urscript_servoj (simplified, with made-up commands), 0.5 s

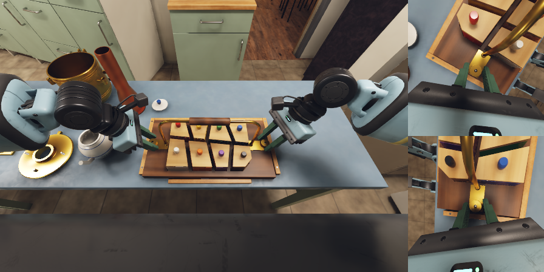R joints 101 56 -76 114 96 -76 -53, 444 -188 783, -12 40 -91, 96 29 0, 31. L joints 117 56 -97 126 80 -58 -1, 445 157 783, 14 -38 -91, -95 -32 -1, 31. Torso joints 314. Base. Head 0 58. Camera 211 0 1199, 52 0 -85, 0 -100 0
right: servoj([1.7569, 0.9770, -1.3202, 1.9930, 1.6829, -1.3186, -0.9190])
right: rq_move(183)
left: servoj([2.0415, 0.9828, -1.6958, 2.1929, 1.3979, -1.0143, -0.0254])
left: rq_move(183)
set_torso([0.314])
set_base([0.000, 0.000, 0.0000])
set_head([-0.0007, 1.0205])

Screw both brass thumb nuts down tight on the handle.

right: servoj([1.7829, 0.8539, -1.3207, 1.8437, 1.7613, -1.5333, -1.4048])
right: rq_move(249)
left: servoj([2.0361, 0.9853, -1.6925, 2.2137, 1.3482, -1.0206, 0.0776])
left: rq_move(255)
set_base([0.000, 0.000, -0.0001])
set_head([-0.0018, 1.0200])
